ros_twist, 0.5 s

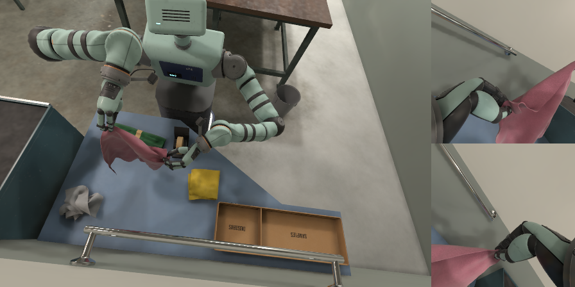R 582 -94 412, 40 -20 -90, 91 0 40, 0, tips 10 33 105, 16 41 105, 4 41 106. L 581 33 251, 4 -95 -31, -100 -3 -4, 0, tips 13 -34 103, 17 -47 104, 4 -48 104. Base. Camera 809 156 875, -44 5 -90, -12 99 11

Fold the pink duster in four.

right_twist: {linear: {x: -0.001, y: 0.028, z: 0.026}, angular: {x: -0.12, y: -0.06, z: -0.06}}
right_gripper: {position: 0.000}
right_thumb: {thumb_x: 0.000, thumb_y: 0.000, thumb_z: 0.000}
right_index: {index_x: 0.000, index_y: 0.000, index_z: 0.000}
right_middle: {middle_x: 0.000, middle_y: 0.000, middle_z: 0.000}
left_twist: {linear: {x: -0.002, y: -0.045, z: -0.020}, angular: {x: -0.32, y: 0.04, z: 0.13}}
left_gripper: {position: 0.001}
left_thumb: {thumb_x: 0.000, thumb_y: 0.000, thumb_z: 0.000}
left_index: {index_x: 0.000, index_y: 0.000, index_z: 0.000}
left_middle: {middle_x: 0.000, middle_y: 0.000, middle_z: 0.000}
cmd_vel: {linear: {x: 0.000, y: 0.000}, angular: {z: 0.000}}
